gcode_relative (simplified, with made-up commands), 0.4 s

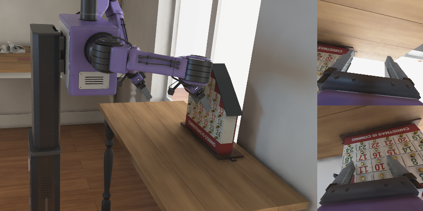R 540 -62 982, 60 0 -80, 0 100 0, 94. L 404 292 915, 58 1 -82, -1 100 0, 94. Base. Camera -223 -1455 1505, 35 88 -33, 94 -34 9

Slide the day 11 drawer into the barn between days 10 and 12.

T1 G91 G1 X-51.8 Y18.9 Z53.6 A-0.1 B-9.9 C0.0 S94.0
T2 G91 G1 X0.3 Y0.1 Z0.6
